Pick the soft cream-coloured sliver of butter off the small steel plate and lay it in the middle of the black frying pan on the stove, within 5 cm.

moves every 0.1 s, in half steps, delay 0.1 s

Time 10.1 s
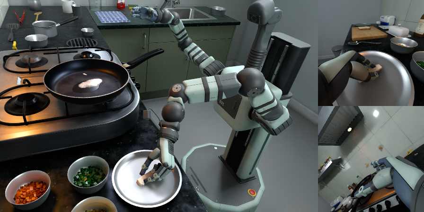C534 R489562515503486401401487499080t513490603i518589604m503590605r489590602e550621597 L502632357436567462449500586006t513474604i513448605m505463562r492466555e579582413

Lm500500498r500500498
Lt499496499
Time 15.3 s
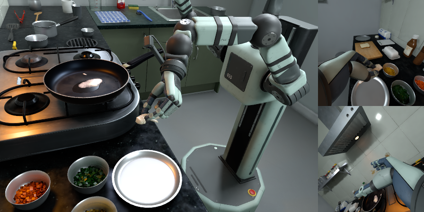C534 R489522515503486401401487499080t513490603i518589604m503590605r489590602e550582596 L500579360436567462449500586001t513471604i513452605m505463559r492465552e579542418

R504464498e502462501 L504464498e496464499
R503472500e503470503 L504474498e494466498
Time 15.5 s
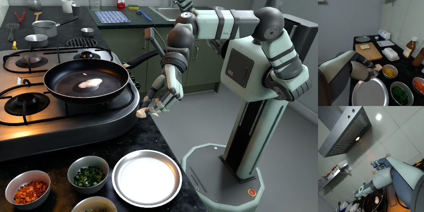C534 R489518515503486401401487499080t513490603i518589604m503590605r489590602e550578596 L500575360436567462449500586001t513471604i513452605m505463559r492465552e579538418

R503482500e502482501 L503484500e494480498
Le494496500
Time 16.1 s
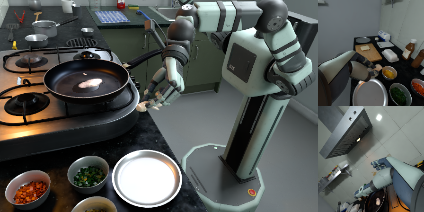C534 R489514515503486401401487499080t513490603i518589604m503590605r489590602e550574597 L500571360436567462449500586001t513471604i513452605m505463559r492465552e579533418

L496498505500504500500
L479494521500512500500
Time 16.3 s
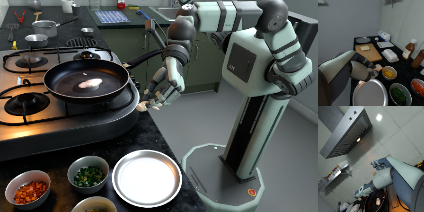C534 R489514515503486401401487499080t513490603i518589604m503590605r489590602e550574597 L500571360436567462449500586001t513471604i513452605m505463559r492465552e579533418

L462490541501518498500
L450488557501524498500
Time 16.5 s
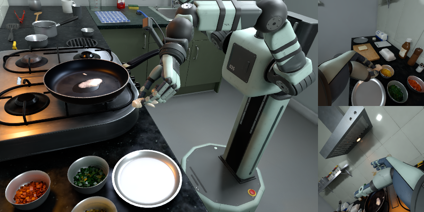C534 R489514515503486401401487499080t513490603i518589604m503590605r489590602e550573597 L496571363434567466454500589001t513471604i513452605m505463559r492465552e578533418

L441490568500530500500
L438492574499534502500
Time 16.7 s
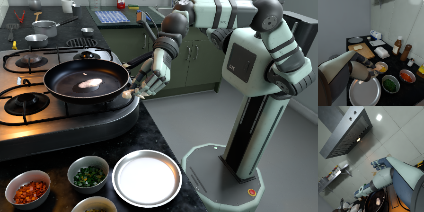C534 R489514515503486401401487499080t513490603i518589604m503590605r489590602e550573597 L490570371432568473463500593001t513471604i513452605m505463559r492465552e577533421

L440496575500536503500
L440500575500536503500
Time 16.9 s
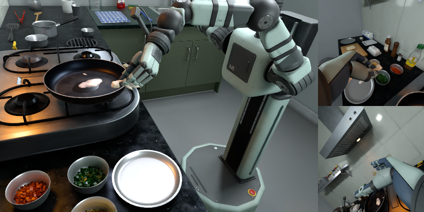C534 R489514515503486401401487499080t513490603i518589604m503590605r489590602e550573597 L482569379428567482476500597001t513471604i513452605m505463559r492465552e576534423

L439506577500536503500
L439514579500538503500
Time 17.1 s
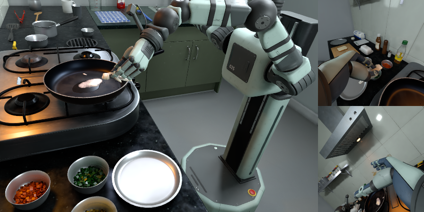C534 R489514515503486401401487499080t513490603i518589604m503590605r489590602e550573597 L475570388426567492489500599001t513471604i513452605m505463559r492465552e575535425

L443524578500538503500
L448536572500536503500
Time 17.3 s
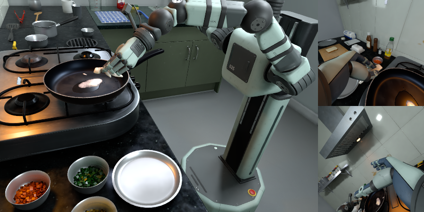C534 R489514515503486401401487499080t513490603i518589604m503590605r489590602e550573597 L468572397425566503504500600001t513471604i513452605m505463559r492465552e573536426

L454548566500536503500
L457556561502536504500
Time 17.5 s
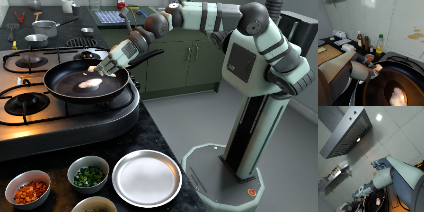C534 R489514515503486401401487499080t513490603i518589604m503590605r489590602e550573597 L462576406426566513517500598001t513471604i513452605m505463559r492465552e571538426

L464558551502534504500
L470556540500528503500
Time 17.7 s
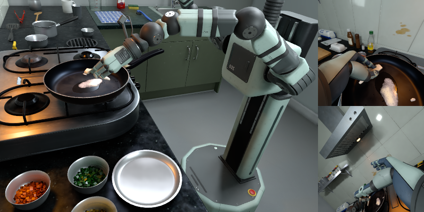C534 R489514515503486401401487499080t513490603i518589604m503590605r489590602e550573597 L457583413427565523531500595001t513471604i513452605m505463559r492465552e569541425

L479552530502522501500
L488544516
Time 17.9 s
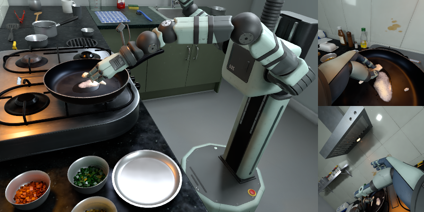C534 R489514515503486401401487499080t513490603i518589604m503590605r489590602e550573597 L454590417430564530540500592001t513471604i513452605m505463559r492465552e567545424

L496534505500502500500
L499522502
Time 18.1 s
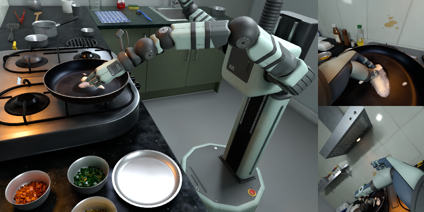C534 R489514515503486401401487499080t513490603i518589604m503590605r489590602e550573597 L452594419431564533543500590001t513471604i513452605m505463559r492465552e565547423

L501512498
hold
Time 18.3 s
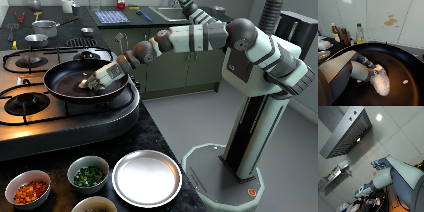C534 R489514515503486401401487499080t513490603i518589604m503590605r489590602e550573597 L452596419431564533543500591001t513471604i513452605m505463559r492465552e564549423

hold
hold
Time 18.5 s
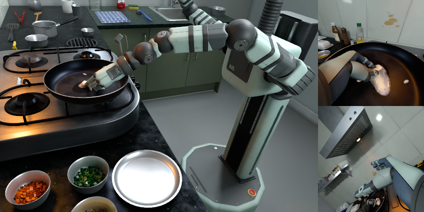C534 R489514515503486401401487499080t513490603i518589604m503590605r489590602e550573597 L452597419431564533542500591001t513471604i513452605m505463559r492465552e564549423

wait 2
L504498498
hold
L504496498
hold
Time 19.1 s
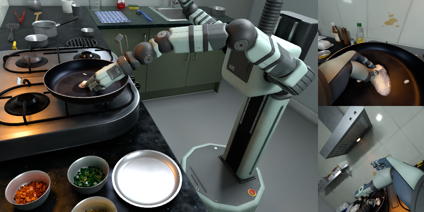C534 R489514515503486401401487499080t513490603i518589604m503590605r489590602e550573597 L452597419431564533542500591001t513471604i513452605m505463559r492465552e564549423

L504498498
hold
R504498498 Lt500499500i500501500
L503500500t500504500i500496500m500500501r500501501
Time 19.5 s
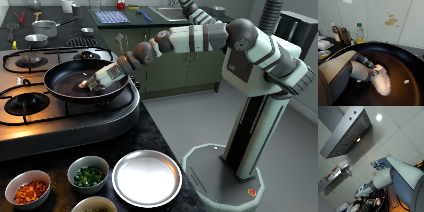C534 R489514515503486401401487499080t513490603i518589604m503590605r489590602e550573597 L452597418431564533542500591001t513471604i513452605m505463559r492465552e565549423

Lt500510501i499489501m500500503r500501503
L504496498t500513500i499486500m500501503
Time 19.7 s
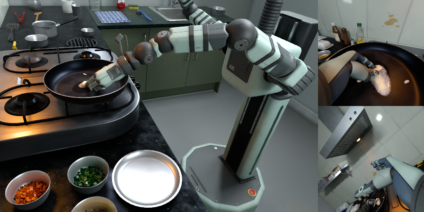C534 R489514515503486401401487499080t513490603i518589604m503590605r489590602e550573597 L452597419431564533542500591002t512472604i513451605m505463559r492466552e564549423

L504484498i499488500m500500503r500500503
L507466495
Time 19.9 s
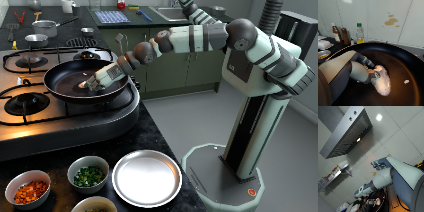C534 R489514515503486401401487499080t513490603i518589604m503590605r489590602e550573597 L452596418431564533542500591015t512480604i513441605m505464562r492466555e565549423

L511448491t500503500
L519428482
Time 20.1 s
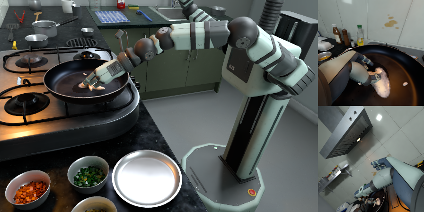C534 R489514515503486401401487499080t513490603i518589604m503590605r489590602e550573597 L452592418431564532542500591020t512484604i512437605m505463562r492466556e565548423

L528418474
L532418469
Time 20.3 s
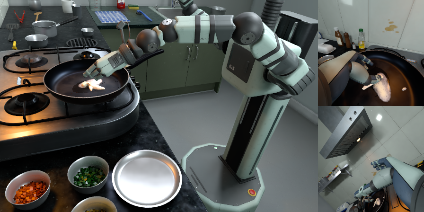C534 R489514515503486401401487499080t513490603i518589604m503590605r489590602e550573597 L454584416431564532542500591022t512485604i512437605m505463563r492466556e568544422

L532428469
L526444473
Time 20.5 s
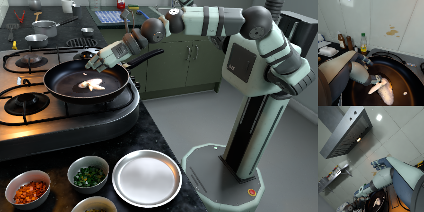C534 R489514515503486401401487499080t513490603i518589604m503590605r489590602e550573597 L458575412430564532542500591022t512485604i512437605m505463563r492466556e572539421

L520462480
L511482491
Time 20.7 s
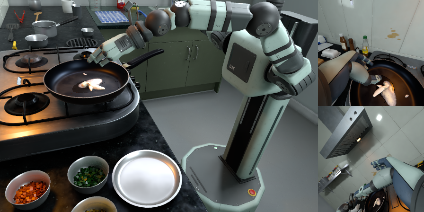C534 R489514515503486401401487499080t513490603i518589604m503590605r489590602e550573597 L460570410431564532542500591022t512485604i512437605m505463563r492466556e575536419

hold
hold
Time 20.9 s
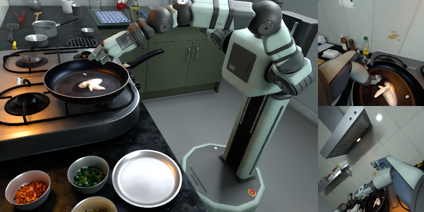C534 R489514515503486401401487499080t513490603i518589604m503590605r489590602e550573597 L461568409431564532542500591022t512485604i512437605m505463563r492466556e576535419

hold
L504498498
